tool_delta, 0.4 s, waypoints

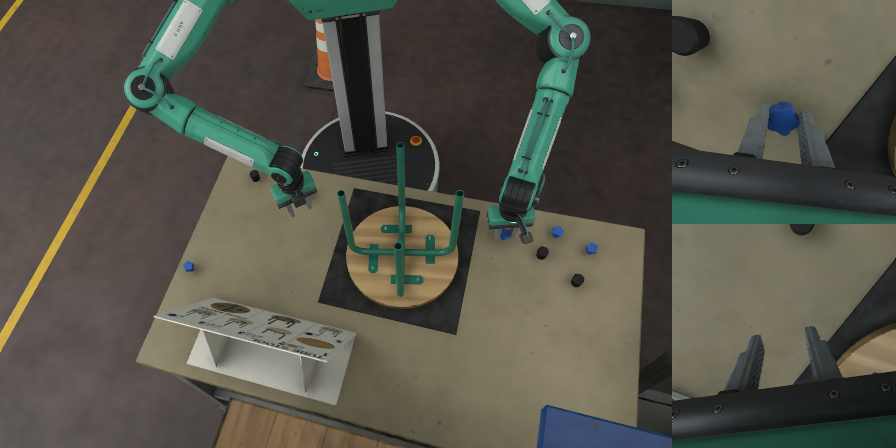R -256 1314 787, 0 100 0, 91 0 41, 42. L 299 1393 715, -1 100 1, -100 -1 -2, 29. Base. Camera 1431, -10 87 48, 99 12 0

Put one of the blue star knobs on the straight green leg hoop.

R500500500 L501500493500500500490 B500500500
